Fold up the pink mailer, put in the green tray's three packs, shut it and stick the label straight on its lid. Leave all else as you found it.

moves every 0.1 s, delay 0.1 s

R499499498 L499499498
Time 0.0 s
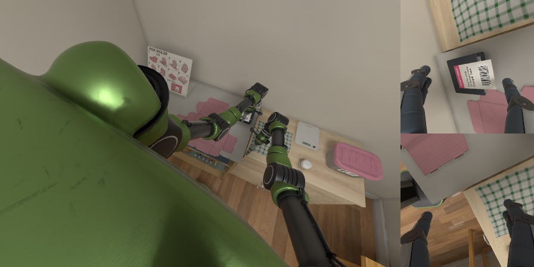C562 R592705330500600500573500568126t500425646i512574647m488574647e575624264 L591694389535588533436548440126t500575645i512426647m488426647e520632322 E547562

E490499
E466496
L500499499 E432493
E399489
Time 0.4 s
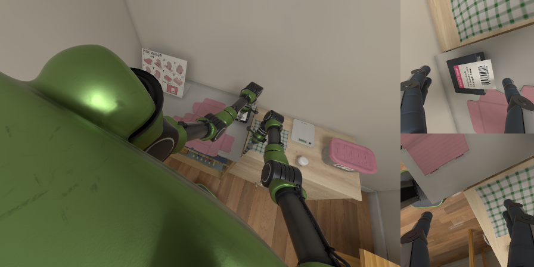C562 R585705336500600500568500573126t500425646i512574647m488574647e572624269 L580695395532588535441548435126t500575645i512426647m488426647e514632323 E543562

E377487
E371486
E383487
E411490
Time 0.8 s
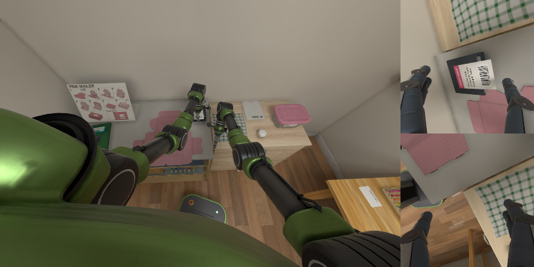C559 R525706361500600500525500597126t500425646i512574647m488574647e546625296 L492696411512588546479548415126t500575645i512426647m488426647e469633316 E514559

E447494
hold
hold
hold
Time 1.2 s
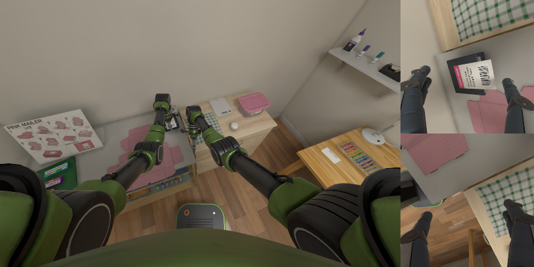C557 R493707362500600500501500600126t500425646i512574647m488574647e529626304 L449696402500588548500548412126t500575645i512426647m488426647e449633304 E500557

hold
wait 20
B500501501
B499508508
B498520519
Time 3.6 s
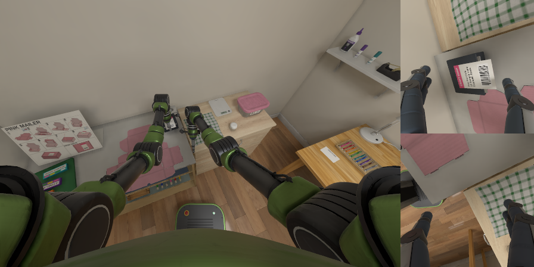C557 R492707362500600500500500600126t500425646i512574647m488574647e528626304 L448696402500588548500548412126t500575645i512426647m488426647e449633304 E500557

B496533531
B494543542
B492551550
B491556555
